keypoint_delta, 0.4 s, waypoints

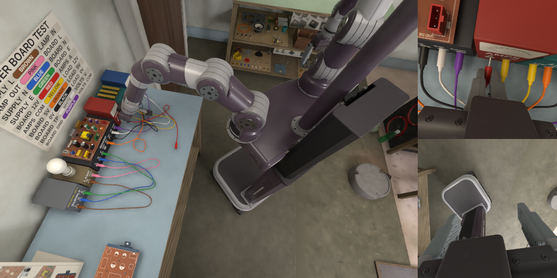R 531 646 764, 0 100 0, 97 0 24, 94. L -388 820 507, -48 87 9, 19 1 98, 11. Base. Camera 872, 3 90 44, 100 -4 0

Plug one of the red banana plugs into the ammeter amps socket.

R500500500500500500500500500 L486498503495499490499499510 B500500500
